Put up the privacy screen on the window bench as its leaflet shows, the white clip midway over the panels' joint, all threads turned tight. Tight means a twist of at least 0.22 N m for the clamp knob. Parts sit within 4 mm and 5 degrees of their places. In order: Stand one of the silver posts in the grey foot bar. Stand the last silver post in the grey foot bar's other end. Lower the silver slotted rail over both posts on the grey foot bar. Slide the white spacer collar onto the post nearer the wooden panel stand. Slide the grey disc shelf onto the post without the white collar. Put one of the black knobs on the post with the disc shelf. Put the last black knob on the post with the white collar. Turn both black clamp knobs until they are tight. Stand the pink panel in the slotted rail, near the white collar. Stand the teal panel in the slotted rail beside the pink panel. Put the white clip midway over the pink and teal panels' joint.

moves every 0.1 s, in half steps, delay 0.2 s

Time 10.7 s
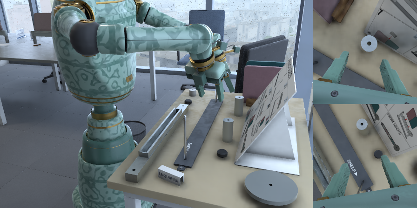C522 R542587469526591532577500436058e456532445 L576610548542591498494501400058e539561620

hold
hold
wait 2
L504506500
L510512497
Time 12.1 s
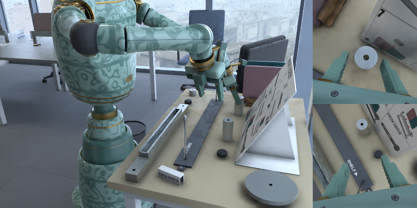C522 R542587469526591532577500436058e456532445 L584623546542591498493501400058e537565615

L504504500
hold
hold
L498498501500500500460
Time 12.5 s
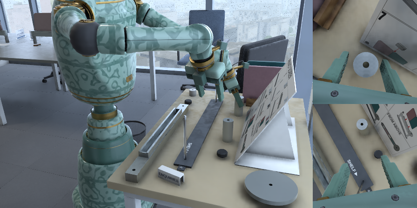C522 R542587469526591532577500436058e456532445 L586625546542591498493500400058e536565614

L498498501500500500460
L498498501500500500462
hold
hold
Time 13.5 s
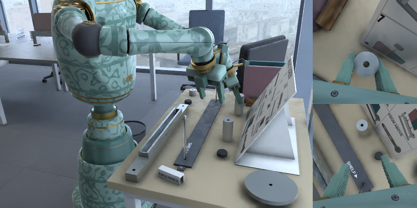C522 R544590471526591532577500437058e457533446 L586622546541591497493500400034e537565615

R534574545 L464414547498496517500
R530572543 L457412551502490515500
R527562536 L456410552504482511500
R519544526 L451412552508470507500
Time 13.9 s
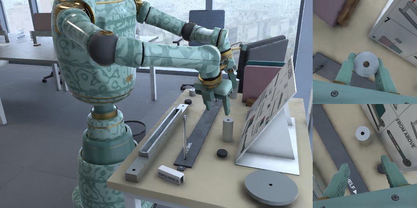C522 R551605480526591532577501437058e465540451 L580605554532595495495496400034e540560625

R510526517 L448414551510460501500
R504510507 L449418553509454495500
L452426554508450489500
L461448549506450485500
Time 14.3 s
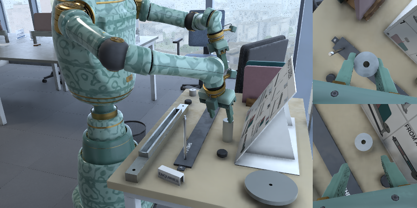C522 R555614485526591532577500437058e470546456 L570588565530595506517500402034e545548633

L469472540506454485500
L481490527505468488500
L489500513503480494500
R498498501498500501500 L496502505
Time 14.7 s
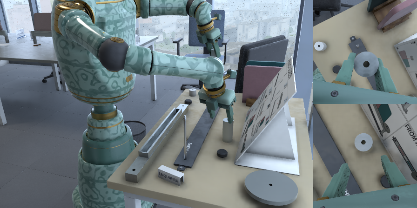C522 R555614485526591532577500437058e470546456 L562579574535592520548500413034e547532636

hold
hold
hold
hold
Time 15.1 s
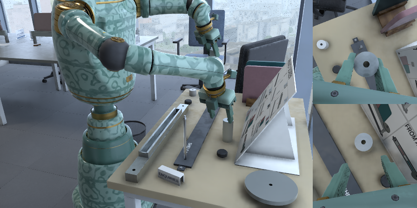C522 R555614485526591531577500436058e471546456 L562579575535591523553500415034e547529635

hold
L497498499
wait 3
L504500507
L513502516
L520502523
L523502529
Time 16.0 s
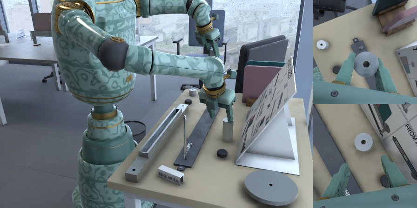C522 R554614485526591531577500437058e471546456 L562580576535591523553500415034e547529636

L519504522
L513508516
L507510508
L499512503
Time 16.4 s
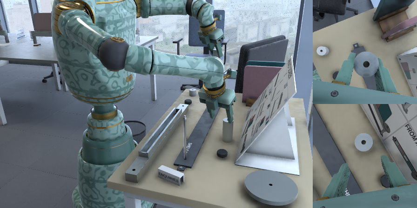C522 R555614485526591531577500437058e471546456 L567581581535591522553500415034e547531641

L498512501
L498512501
L498512501
L500510500
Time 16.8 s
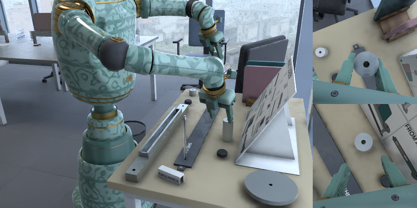C522 R554614485526591531577500437058e471546456 L567584581535591522553500415034e547534642

hold
hold
hold
L498504501
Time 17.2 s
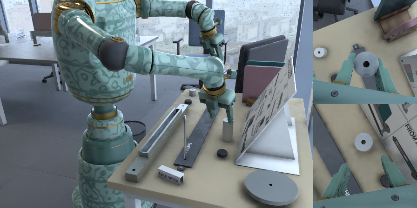C522 R555614485526591531577500437058e471546456 L567585581535591522553500415034e546535642

L497508502
L499508503
L499504503
L498502501
L496502500
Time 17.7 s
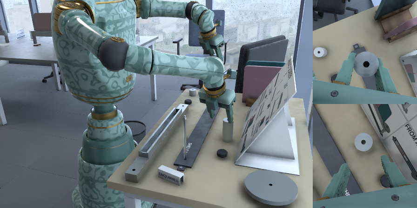C522 R555614485526591531577500437058e471546456 L567587581535591522553500415034e546536642

L496502497502500499500
L498504497
L502506499
R500500500
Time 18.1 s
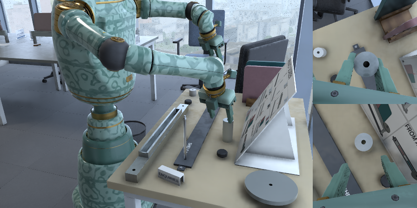C522 R554614485526591531577500437058e471546456 L567587581536591523553500415034e546537641

L501504502
L497502502
hold
hold
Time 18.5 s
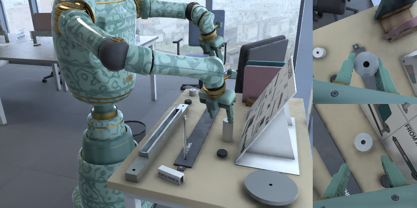C522 R555614485526591531577500437058e471546456 L567589581535591523553501415034e546537641

hold
hold
L498508501
L498520501
L498540501
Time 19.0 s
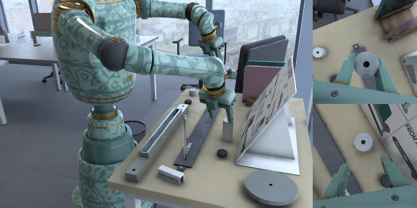C522 R555614485526591531577500437058e471546456 L567589581535591523553500415034e546538641

L499554503e491546500
L498564501
L498568501
L498572501
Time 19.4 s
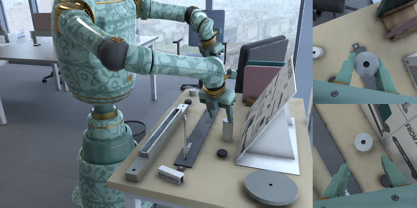C522 R555614485526591531577500437058e471546456 L567597581535591523553500415034e545544641

L498570501
L499568503
L499564503
L497552504
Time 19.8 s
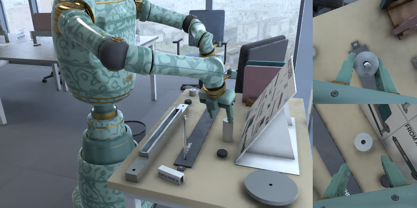C522 R555614485526591531577500436058e471546456 L567611581535591523554500416034e542554641

L497538504
L499522503
L499510503
hold
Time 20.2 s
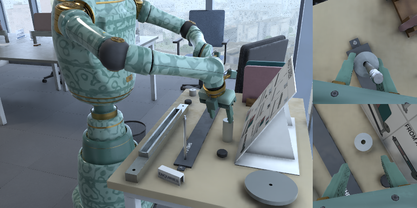C522 R555614485526591531577500436058e471546456 L567623581536591522553499415034e540560640

hold
L499502503500500500524
hold
hold
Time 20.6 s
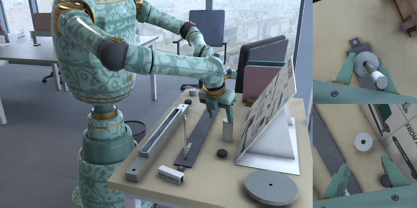C522 R554614485526591531577500437058e471546456 L567624581536591522553500415034e540560640

hold
L496492497
L493482495
L486466492
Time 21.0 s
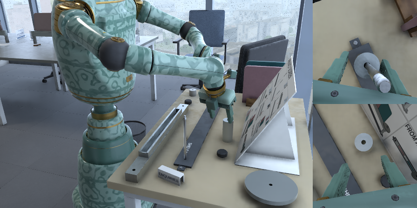C522 R555614485526591531577500437058e471546456 L567624582536591522553500416058e539561640

L479446487
L475430484497492504500
L476420486496482509500
L482416492492466514506
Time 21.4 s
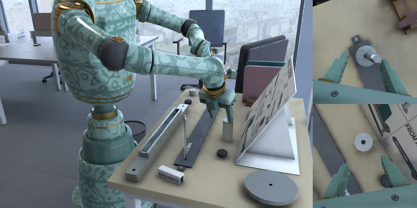C522 R555614485526591531577500437058e471546456 L564616579535591522554499416058e541558640

L488412495489452513500
L493412499490442510500
L494416501492438507500
L494432501497446502500
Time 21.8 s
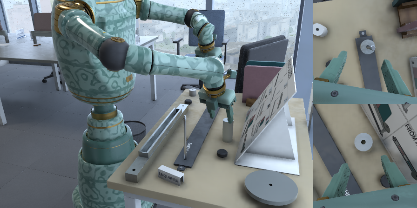C522 R555614485526591531577500437058e471546456 L561598578522595524574500433064e545545638

L497452502500460500500
L498472501500478500500
L498488501500490500500
hold
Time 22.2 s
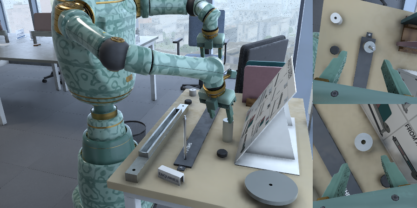C522 R555614485526591531577500437058e471546456 L560586578512595527592500461064e547531636

hold
hold
R505504504
R509512509
R517524518
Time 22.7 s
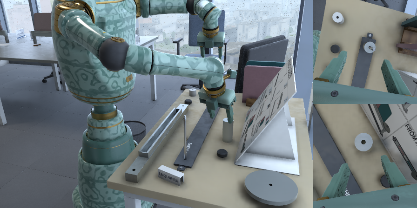C522 R555614485526591531577500436058e471546456 L560585578511595528593500464064e547529635

R524532523
R525534525
R522530522501500497500
R518526520
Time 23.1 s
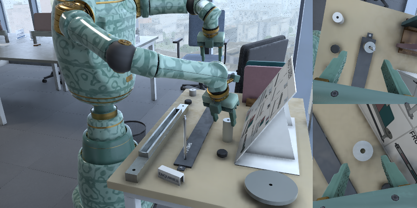C522 R558618488525591532577500437058e475549460 L560585578511595528593500463064e547529635

R513522516
R509516511
R505510509
hold
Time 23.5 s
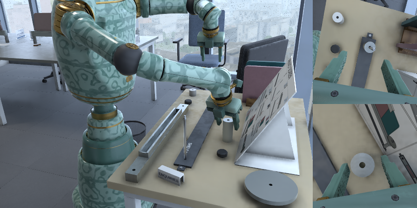C522 R562625493526591532577500437058e479552466 L560585578511595528593500463064e547529635

hold
R500498500500502500460
R500498500500502500460
R500498500500500500460
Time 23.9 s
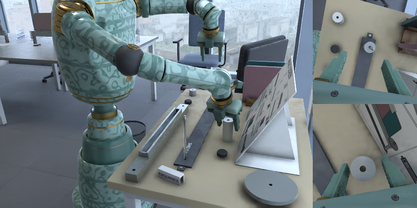C522 R563626493526591532577500437058e480553467 L560585578511595528593500463064e547529635

R498500501500498500490
R498500501500500500490
R498500501500500500490
hold
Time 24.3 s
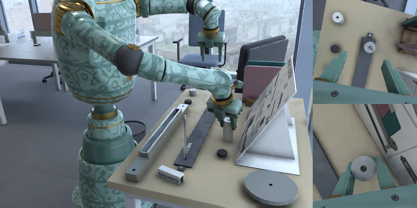C522 R563626493526591532577500436035e480553467 L560585578511595528593500463064e547529635

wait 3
R498488501 L492508493
R497474499 L480522484
R490450494 L461540471
R478432489 L445556462
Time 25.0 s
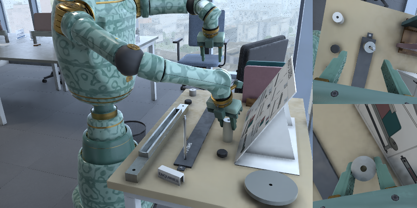C522 R563625493526591532577500436035e479553467 L559586578511596528593500464064e547529635

R463420482501500502500 L435566454e496548452
R447418475 L433570453e491554448
R439420468 L430570452500500500500e487552443
R434420463503498501500 L430570452
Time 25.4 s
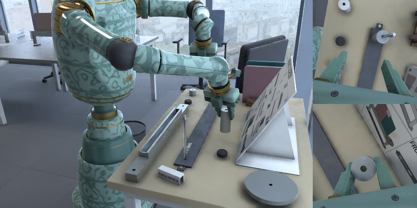C522 R559613491526591532577500436035e475546460 L549597570511595528593500463064e547536627

R434426459 L431570454
R435428456 L432568455
R434430454501500502500 L436564458
R432432451 L442558461
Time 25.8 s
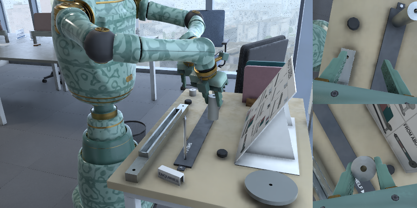C522 R547598485526591532577500437035e461537449 L536610561511595528593500464064e544547615

R431438447503500501500 L459540472
R430444443 L475522484
R429458439500500500500 L490510494
R433474437
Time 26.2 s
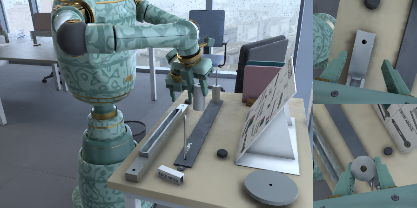C522 R534584475526591533577501436035e446531442 L524623553511595528593500464064e538555605

R443494442497500499500
R456508454
R473514472
R488510486
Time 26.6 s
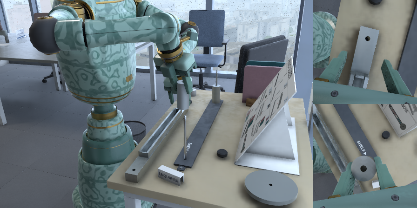C522 R518577460527591533577500436035e431528439 L522625551511595528593500464064e537556604

hold
R500500500
hold
hold
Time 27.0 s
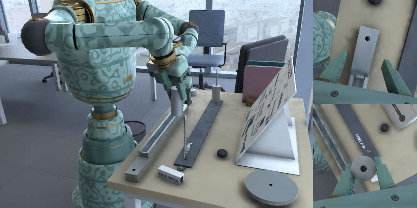C522 R515580456526591532577500436035e427529439 L522625551511596528593500464064e537556604

hold
hold
R499498503
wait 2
R498496501
hold
R501498502
R506500506
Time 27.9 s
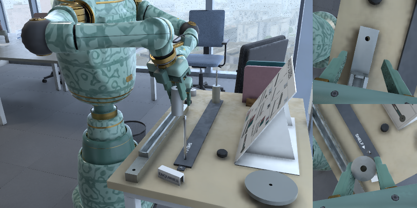C522 R515580456526591532577500436035e428529439 L522625551511596528593500464064e537556604

R513500511
R520502516
R524502519
R520504516
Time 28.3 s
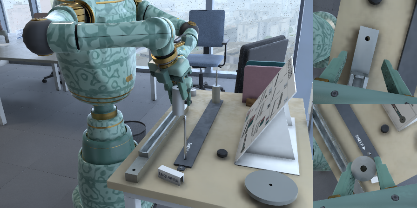C522 R516580458526591532577500436035e429529439 L522625551511596528593500464064e537556604

R515508510
R507512505
R501512502
R498512501
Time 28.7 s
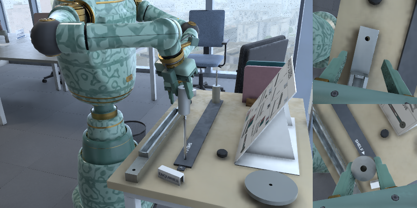C522 R520581460526591532577500436035e433530440 L522625551511596528593500464064e537556604

R498512501
R498512501
R498510501
hold
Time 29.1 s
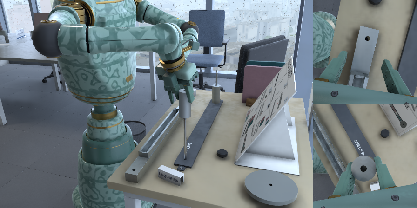C522 R521584461526591532577500436035e434531440 L522625551511596528593500464064e537556604

hold
hold
R500502500
R500506500
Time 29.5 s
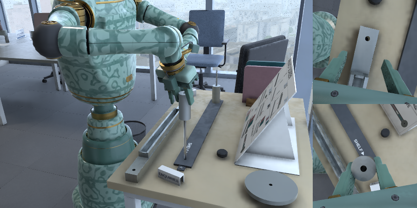C522 R521586461526591532577500436035e434531440 L522625551511596528593500464064e537556604

R501508502
R501506502
R498504501
R496504500
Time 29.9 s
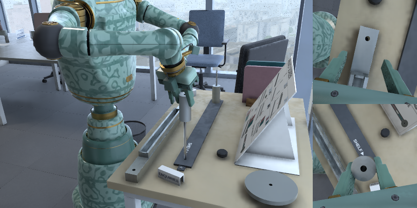C522 R521587461526591532577500436035e434532440 L522625551511596528593500464064e537556604

R496504497
R498506497
R502508499
R504504503
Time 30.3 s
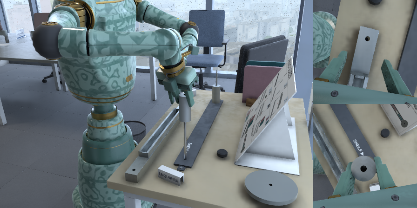C522 R521588461527591532577500436035e434532440 L522625552511596528593500464064e537556604

R501502502
R498500501
R498500501
hold
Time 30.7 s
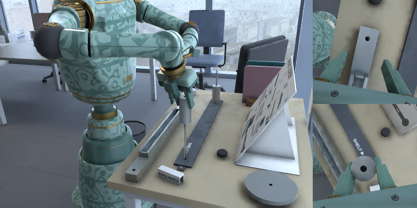C522 R521589461526591532577500436034e435532440 L522625551511596528593500464064e537556604

hold
R498508501
R498520501
R500538500
R500554500
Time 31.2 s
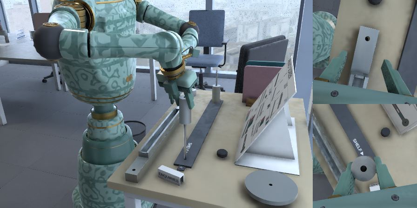C522 R521590461526591532577500436034e434532440 L522625551511596528593500464064e537556604

R498564501e508516502
R499568498
R499568498
R499568498
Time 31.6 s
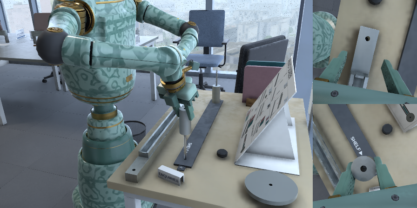C522 R521601461526591532577500436034e435536440 L522625551511596528593500464064e537556604

R499568498
R499564498
R499552498
R499536498
